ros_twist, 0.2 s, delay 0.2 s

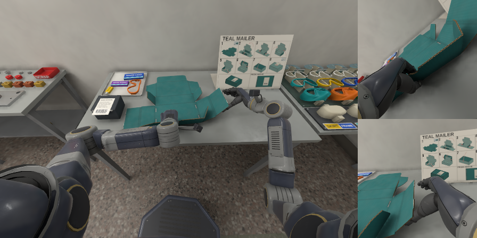R 612 -169 79, 24 69 -69, 97 -11 22, 96, tips 15 -13 123, 21 106 124, 4 106 125, -12 107 122, -28 103 103. L 479 75 16, 27 3 -96, -95 -17 -27, 0, tips 15 -40 123, 20 -52 125, 4 -52 124, -12 -51 121, -27 -49 109. Base. Head 7 51. Camera 107 8 518, 63 7 -77, 11 -99 0

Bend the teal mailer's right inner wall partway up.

right_twist: {linear: {x: -0.022, y: 0.114, z: 0.035}, angular: {x: 0.02, y: 0.10, z: -0.09}}
right_gripper: {position: 0.096}
right_thumb: {thumb_x: 0.000, thumb_y: 0.000, thumb_z: 0.000}
right_index: {index_x: 0.000, index_y: 0.000, index_z: 0.000}
right_middle: {middle_x: 0.000, middle_y: 0.000, middle_z: 0.000}
right_ring: {ring_x: 0.000, ring_y: 0.000, ring_z: 0.000}
right_little: {little_x: 0.000, little_y: 0.000, little_z: 0.000}
left_twist: {linear: {x: 0.000, y: 0.000, z: 0.000}, angular: {x: 0.00, y: 0.00, z: 0.00}}
left_gripper: {position: 0.000}
left_thumb: {thumb_x: 0.000, thumb_y: 0.000, thumb_z: 0.000}
left_index: {index_x: 0.000, index_y: 0.000, index_z: 0.000}
left_middle: {middle_x: 0.000, middle_y: 0.000, middle_z: 0.000}
left_ring: {ring_x: 0.000, ring_y: 0.000, ring_z: 0.000}
left_little: {little_x: 0.000, little_y: 0.000, little_z: 0.000}
cmd_vel: {linear: {x: 0.000, y: 0.000}, angular: {z: 0.00}}
head: {pan: 0.00, tilt: 0.00}
